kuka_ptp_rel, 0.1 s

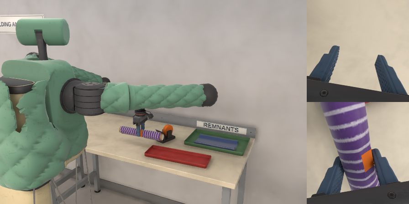R joints 87 46 -106 121 -102 75 -17, 627 -142 101, 0 0 -100, -100 -7 0, 44. L joints 101 45 -119 96 96 -67 -42, 822 286 132, 0 0 -100, -100 -1 0, 59. Torso joints 727. Base. Camera -793 -1036 799, 84 47 -28, 49 -87 -1

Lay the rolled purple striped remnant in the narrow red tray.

R: PTP_REL {A1 0.31, A2 2.37, A3 -0.38, A4 0.26, A5 0.07, A6 -0.28, A7 -2.37}
R: GRIP(41.1)
L: PTP_REL {A1 -0.06, A2 -0.02, A3 -0.01, A4 -0.04, A5 -0.03, A6 0.05, A7 0.00}
